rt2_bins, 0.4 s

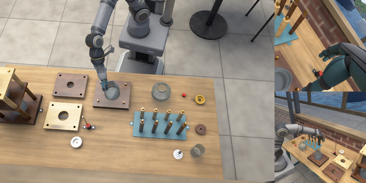R 526 -59 235, 1 -1 -100, 90 44 1, 74, tips 12 -4 105, 18 83 106, 3 82 106. Base. Camera 1011 211 1206, -44 -9 -90, -25 97 3

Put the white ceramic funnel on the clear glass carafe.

0 129 127 128 128 128 128 21 128 128 128 128 128 128 128 128 128 178 83 142
